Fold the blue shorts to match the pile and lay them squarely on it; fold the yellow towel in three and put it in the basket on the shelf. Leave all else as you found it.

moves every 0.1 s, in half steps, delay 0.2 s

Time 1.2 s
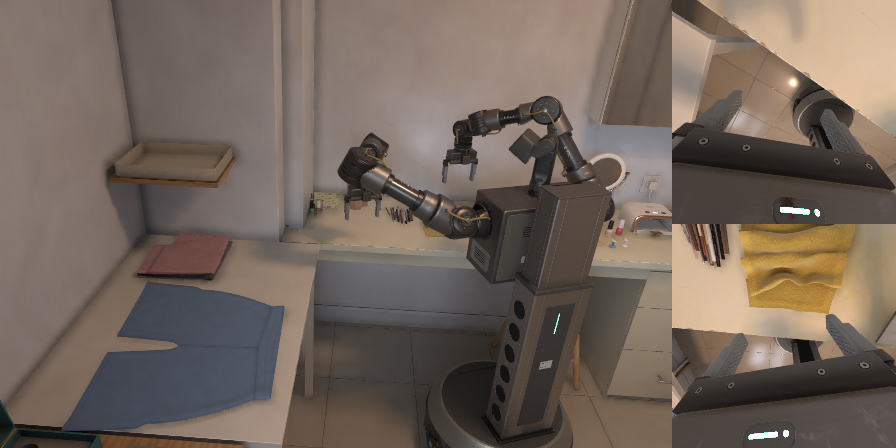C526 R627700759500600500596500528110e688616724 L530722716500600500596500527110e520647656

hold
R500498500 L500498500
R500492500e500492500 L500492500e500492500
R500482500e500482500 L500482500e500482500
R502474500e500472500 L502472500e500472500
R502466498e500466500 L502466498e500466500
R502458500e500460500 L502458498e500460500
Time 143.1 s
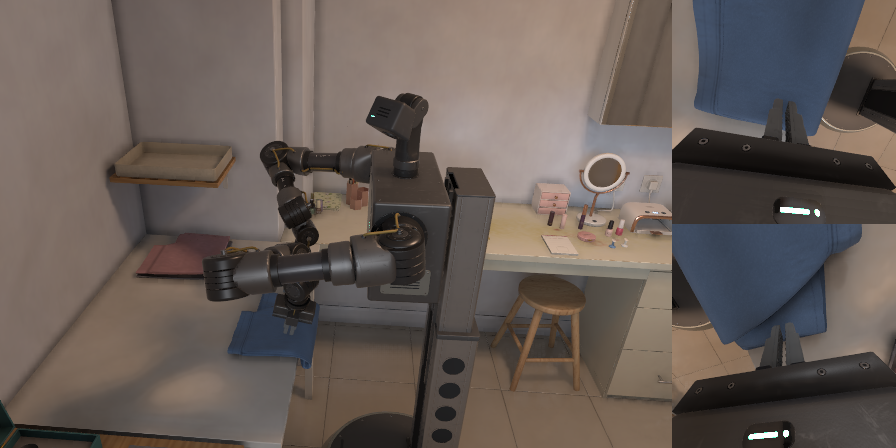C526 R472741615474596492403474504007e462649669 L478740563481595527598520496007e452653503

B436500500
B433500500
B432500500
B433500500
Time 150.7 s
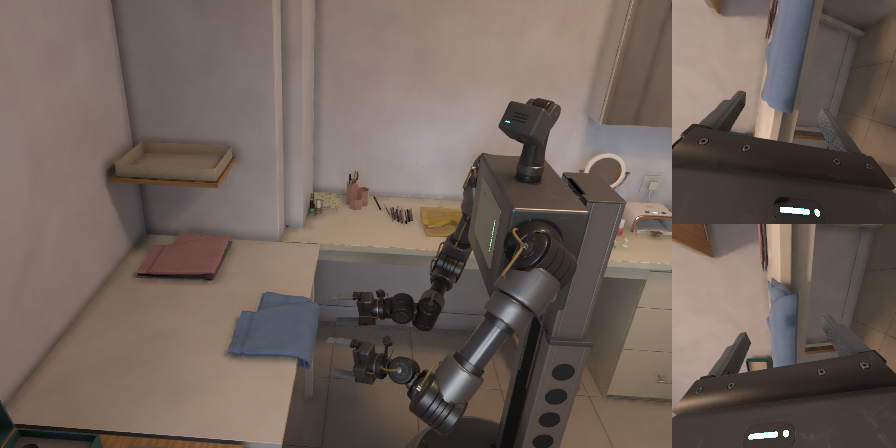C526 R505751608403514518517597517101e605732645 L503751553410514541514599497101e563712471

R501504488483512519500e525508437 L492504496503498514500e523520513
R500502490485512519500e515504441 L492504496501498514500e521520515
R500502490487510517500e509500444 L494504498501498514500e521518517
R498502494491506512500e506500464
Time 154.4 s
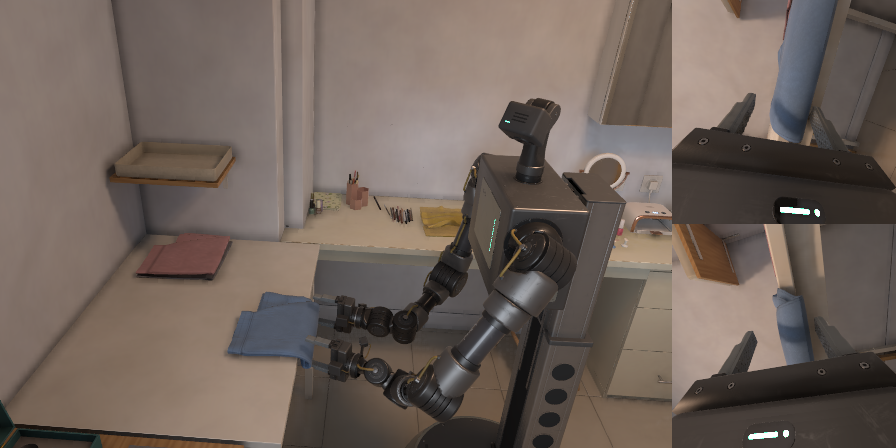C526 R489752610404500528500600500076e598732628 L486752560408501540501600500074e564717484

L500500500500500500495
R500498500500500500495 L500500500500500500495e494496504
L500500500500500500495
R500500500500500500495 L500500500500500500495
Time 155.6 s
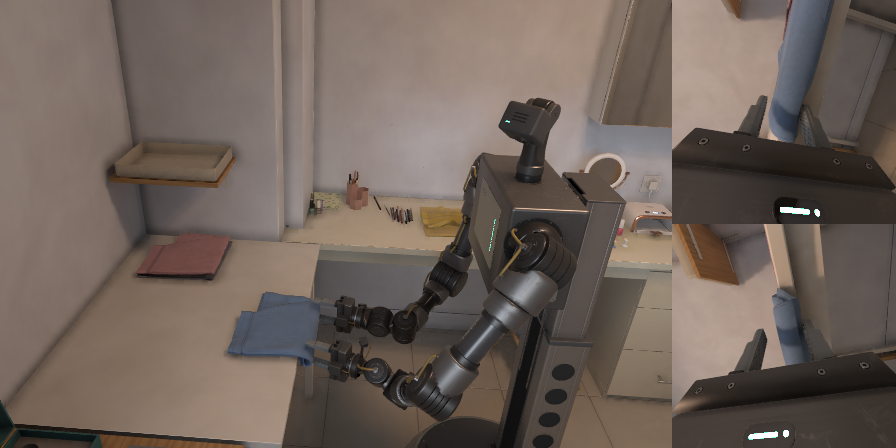C526 R489752610404500528500600500046e598731628 L486752560408500540500600500044e563716484

L500500500500500500495
R500500500500500500495 L500500500500500500495
L500498500500500500495
R500500500500500500495 L500498500500500500495
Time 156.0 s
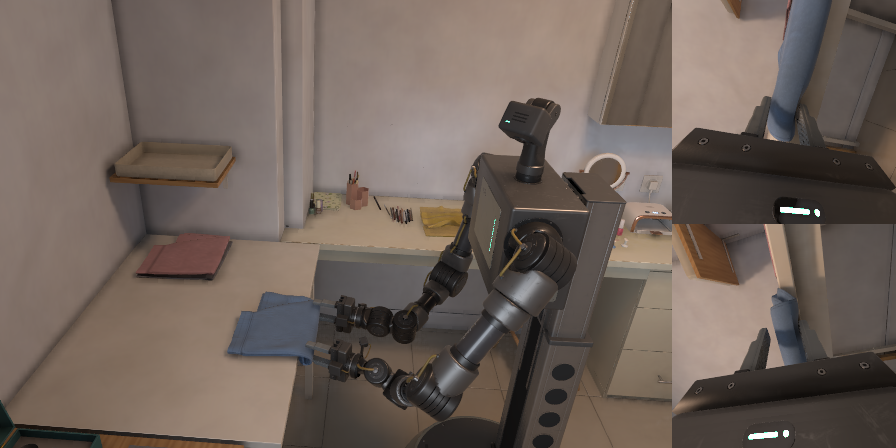C526 R489752610404500528500600500036e598731628 L486752560408500540500600500034e563716484

L500500500500500500495
R500500500500500500495 L500500500500500502495
L500500500500500502495
R500500500500500500495 L500500500500500500495
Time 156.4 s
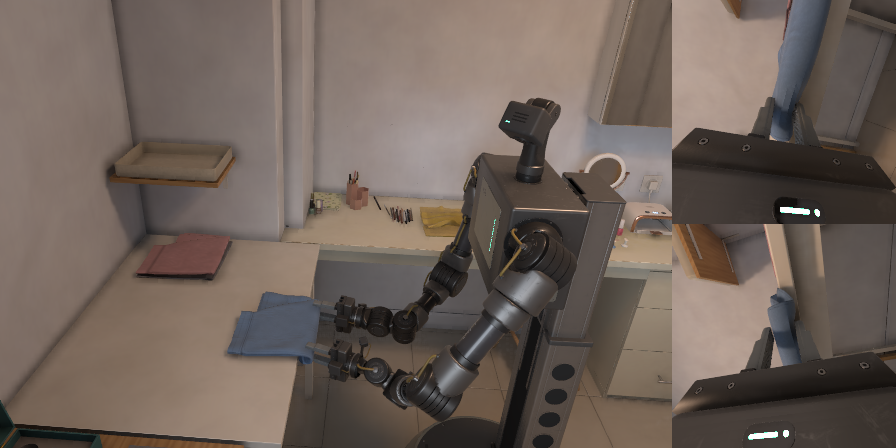C526 R489752610404500528500600500026e598731628 L486752560408500540500600500024e563716484

L500500500500500500495
R500498500500500500495 L500500500500500500495
L500500500500500500495
R500500502500502500495
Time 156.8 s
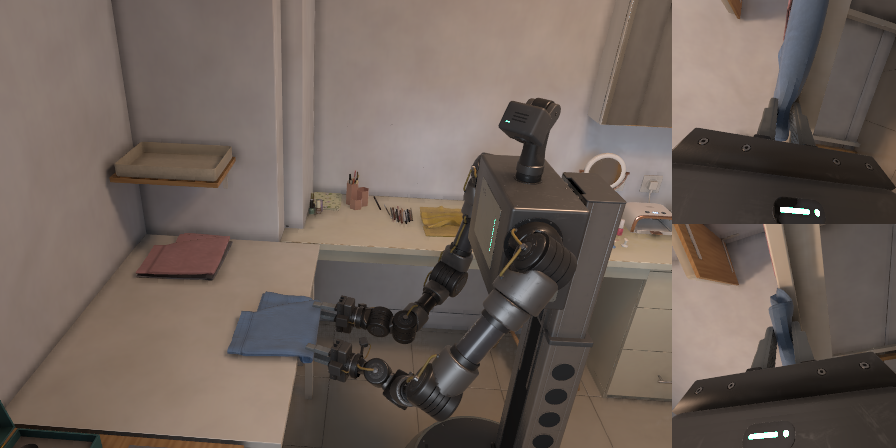C526 R489752610404500528500600500018e598731628 L486752560408500540500600500017e563716485

L500500500500498500495
R500500500500500500495
L500500500500500500505
hold
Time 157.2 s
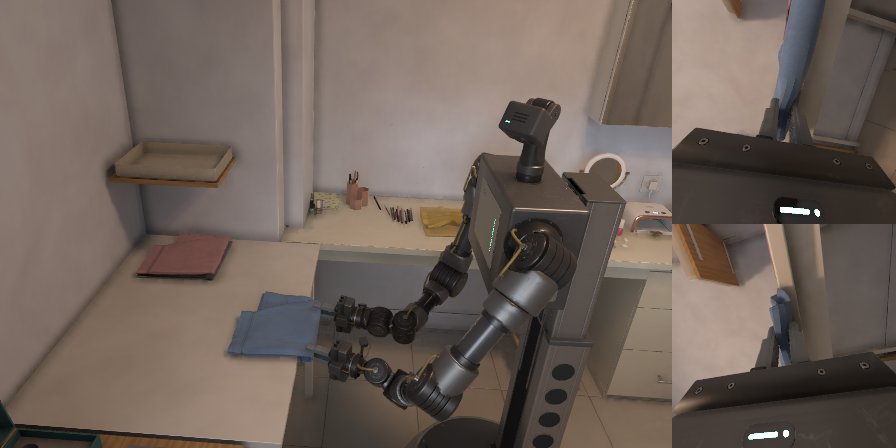C526 R488752610404500529500600500014e598731628 L486752560408500539500600500015e563716485

hold
R500500500500500500496
R500500500500500500505
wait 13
R500494502 L500494500
R500480502e498482502 L500480500e498482498
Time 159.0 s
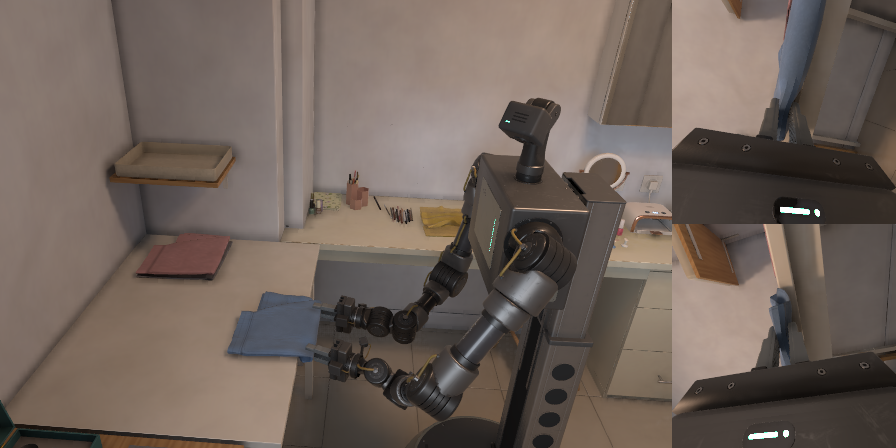C526 R489752610404500528500600500014e598731628 L486752560408500540500600500015e563716485

R500464500e498464502 L500464498e498464500
R500448500e498454500 L500450498e498452498
R502444500e502456502 L500444500e498452494
R502446502e502456502 L500446500e498452496
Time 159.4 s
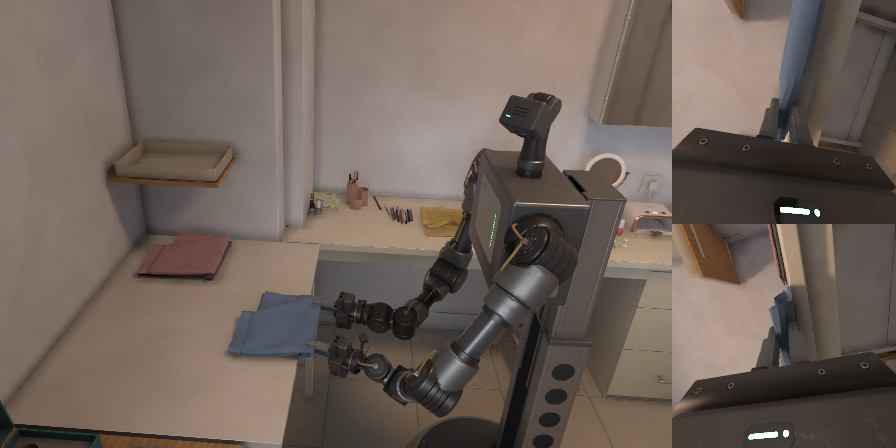C526 R488746610404500528500600500014e598726629 L486746560408500540500600500015e563710484

R500454502e500454500 L500452500e500454500
R500456500e498454498 L500456500e500456500
R500458500e498456498 L500458500e502458502
R502460500e498456498 L500460500e502458504
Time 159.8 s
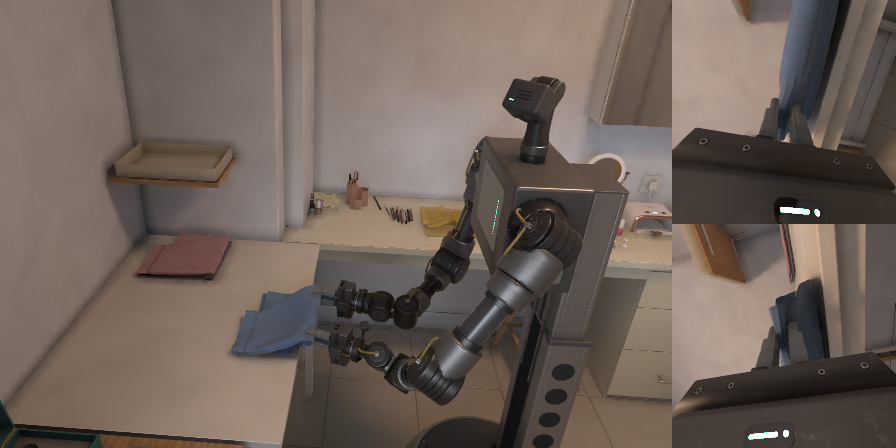C526 R488735610404500528500600500013e598717629 L486735560408500540500600500015e562701483

R502470500e498458494 L502472500e504464508
R500486500 L502486500
hold
hold
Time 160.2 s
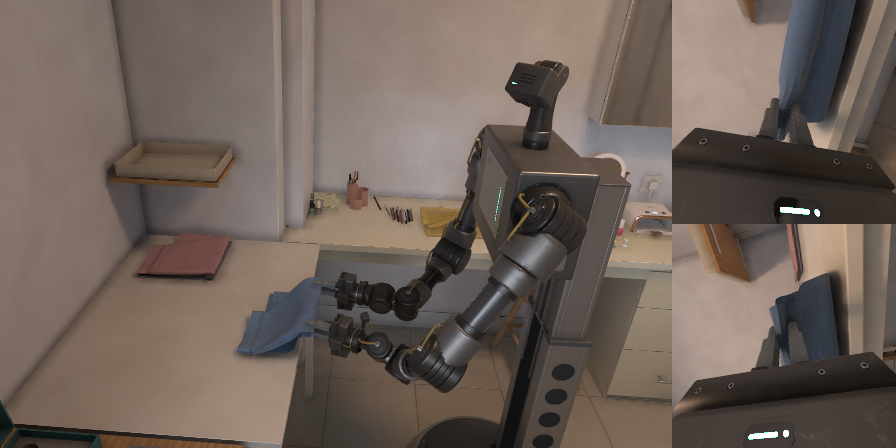C526 R489730610404500528500600500013e598709628 L486729560408500540500600500015e563694485

hold
hold
hold
hold
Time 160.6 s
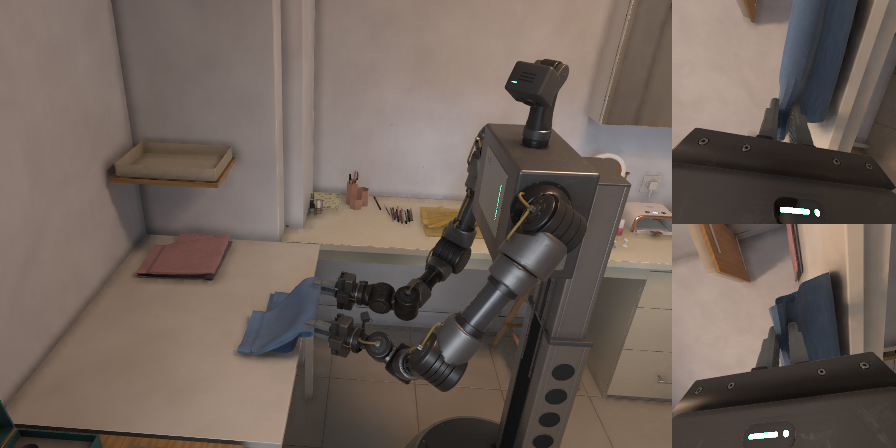C526 R488730610404500528500600500013e598709628 L486730560408500540500600500015e563694484

hold
R502490500500500502492 L500490498500498500492
R502480500 L500478498
R502474500500498502500 L500468500502498502494
R500470502500498502495 L500466502502498504500
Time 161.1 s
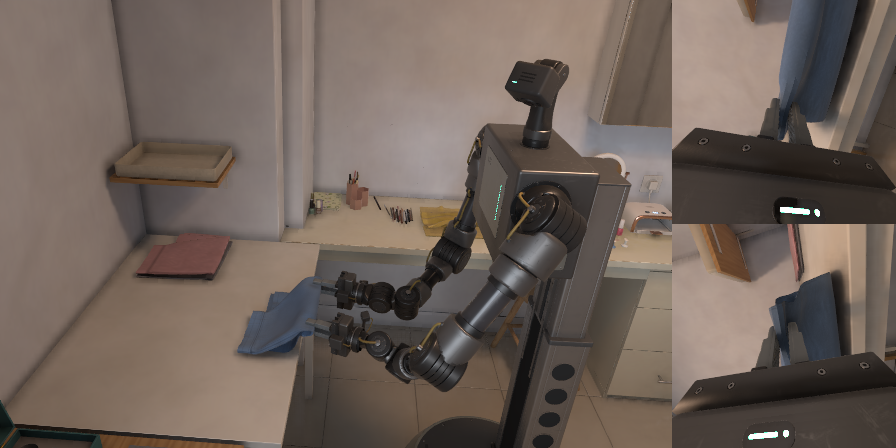C526 R489728610404500528500600500012e599709629 L486728560408500539500600500013e562693484

R500466502500496502500 L500462502500496504500
R500462502 L500458502500496502500
R502462502502496504500 L502456502502496502500
R502458502 L502454502502496504500
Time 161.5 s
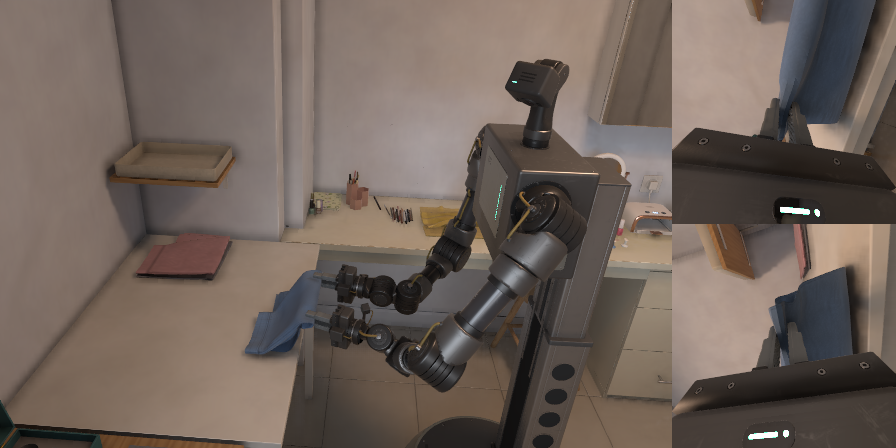C526 R488721611403499526499600500012e599709633 L486720560407498537498600500014e561692482

R502456504502496504500e495496526 L502452504502496504500e488490499
R500456506500496504500 L500452504502494504500
R500456506500496504500 L500454506502494504500e498498504
R502458506500496504500 L502458506502494504500e510508502
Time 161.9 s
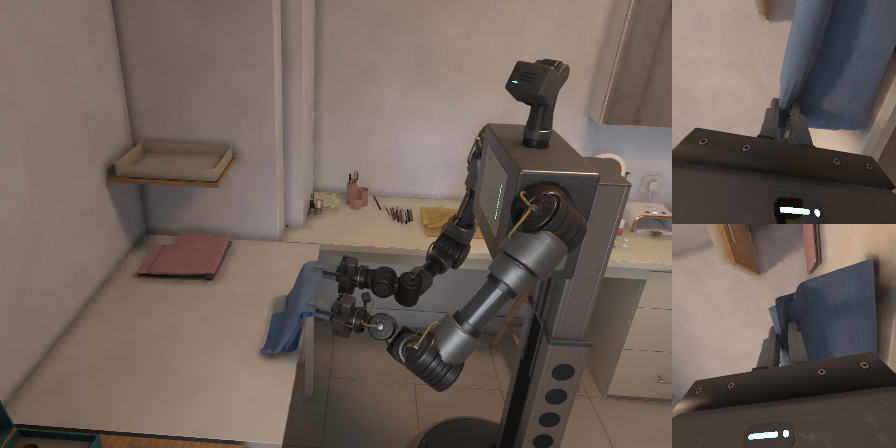C526 R489713611403496523496600501012e599709638 L486711561406496534496600501014e559690482

R502458506502494504500 L506458506502494504500e512510505
R504460506502494504500 L512462507502494506500e516514507
R510462506500494506500 L520462509e524520509
R516462509500496506500 L528464509500494504500e531526512
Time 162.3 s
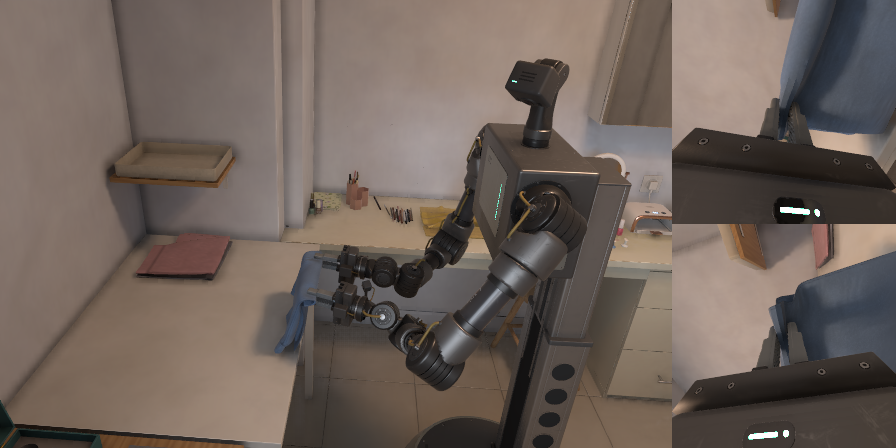C526 R489705612402494520494600501012e598708643 L487703562405493531494600502014e561692483

R524464509502496506500 L536464508502494504500e537528514
R528464509502494504500 L542468508502494506500e545532518
R531468512500494504500 L546470510502494506500e551534521
R533470512500496504500 L549472512e555534525
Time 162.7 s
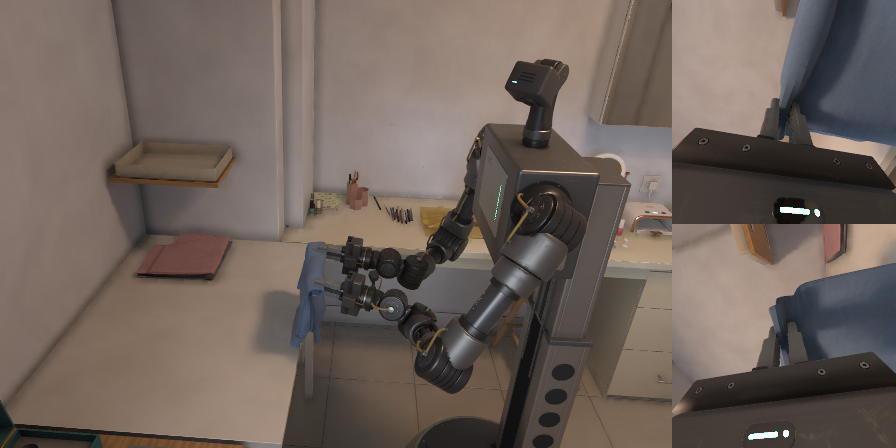C526 R493698614402491516491600501012e601708649 L494696564404491527491600502014e568697485

R537474512500496506500 L551476513502496504500e559532523
R538476510502496506500 L552480511502496504500e561530525
R536478510502496504500 L550482510502494504500e563528527
R535482512500496502500 L548484510e565526525
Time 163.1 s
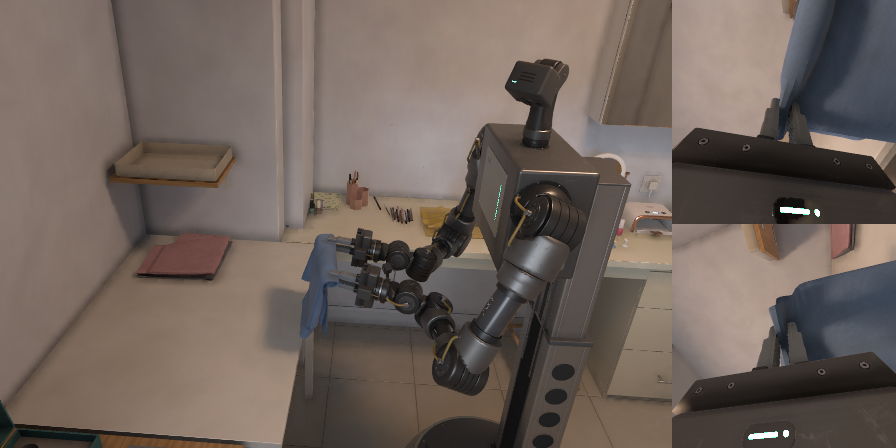C526 R500692616402488513488599501012e605708655 L504691566404489524489599503014e580704490

R532484510500496504500 L546488510500496504500e563524523
R530486509 L542490508e561520521
R526488507500498502500 L536492506502498504500e553516519
R520490505500498502500 L530494503502498502500e543510514
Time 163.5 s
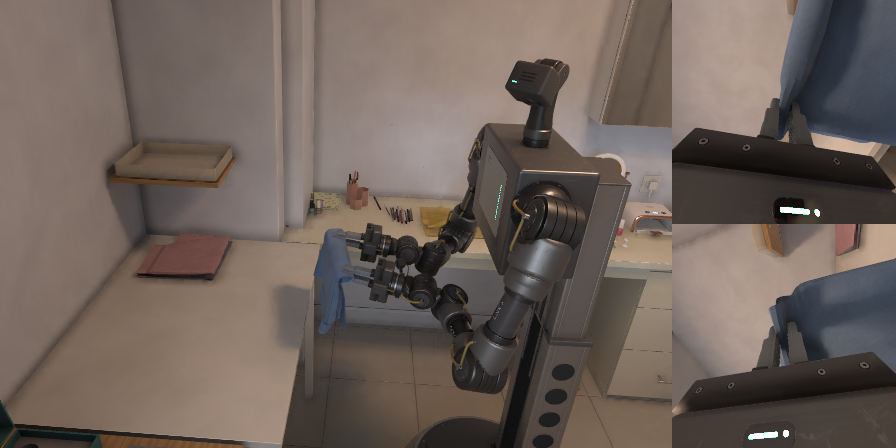C526 R507689618401486510486599501012e610707660 L513689568403487522487599502014e593709495

R512494503 L518496503
hold
L500500500
hold
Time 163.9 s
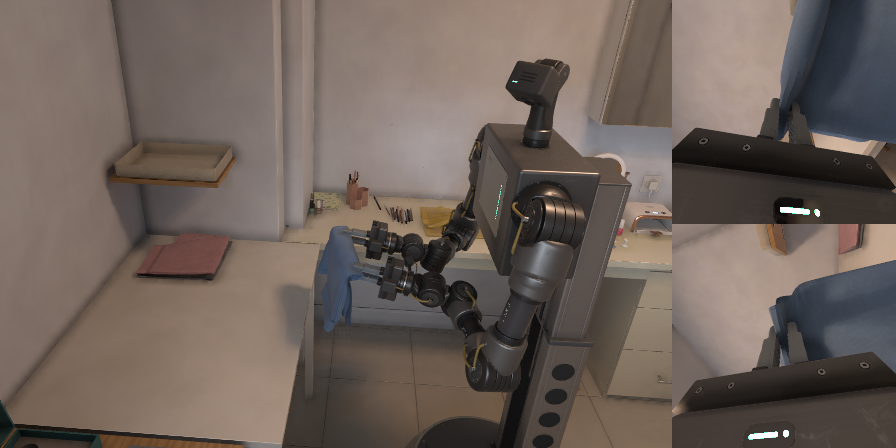C526 R510688619401486509486599501012e612707661 L517688569403486521486599503014e598710497

R500500500
hold
hold
hold
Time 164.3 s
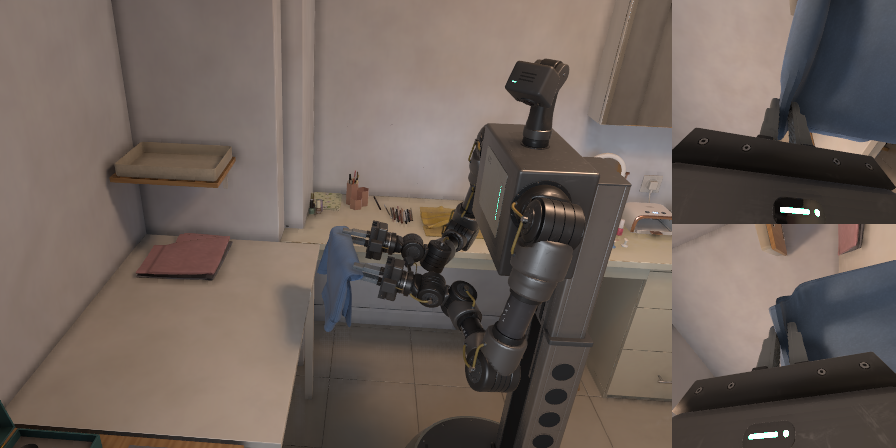C526 R510688619401486509486599501012e612707661 L517688569403486521486599503014e598710497

hold
hold
hold
hold
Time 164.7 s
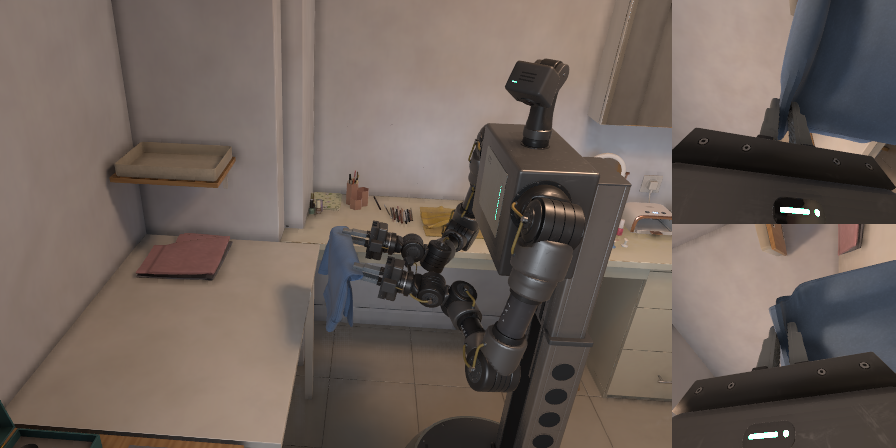C526 R509688619401486509486599501012e612707661 L517688569403486521486599503014e598710497

hold
hold
hold
hold
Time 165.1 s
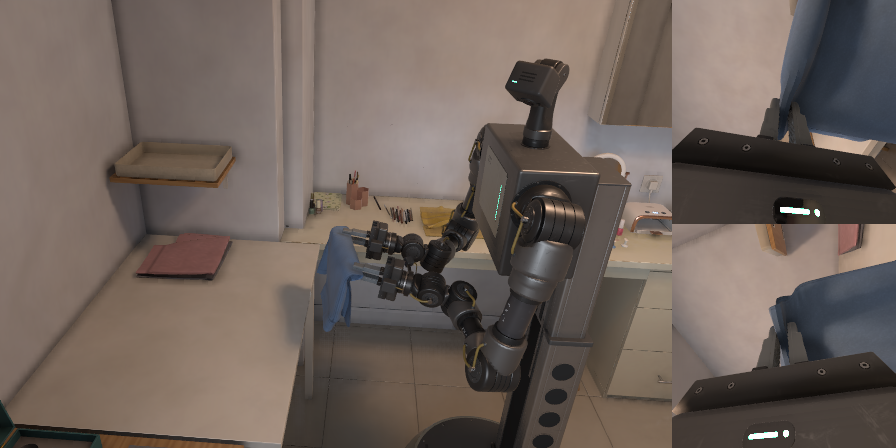C526 R509688619401486509486599501012e612707661 L517688569403486521486599503014e598710497

hold
hold
hold
hold
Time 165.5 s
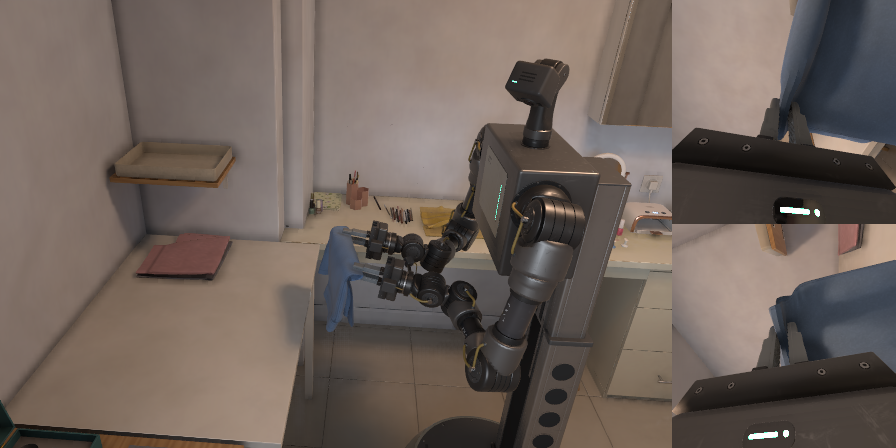C526 R510688619401486509486599501012e612707661 L517688569403486521486599503014e598710497

hold
hold
hold
B500500498
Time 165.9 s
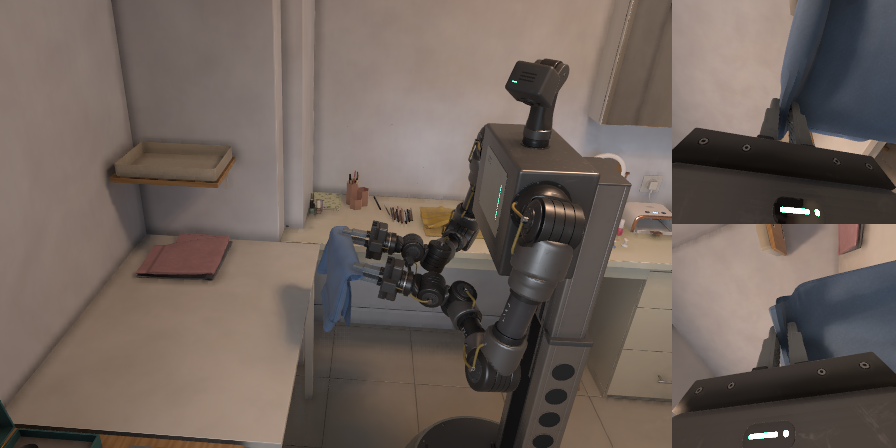C526 R509688619401486509486599501012e612707661 L517688569403486521486599503014e598710497

B500500490
B500500478
B500500465
R502498504 B500500454
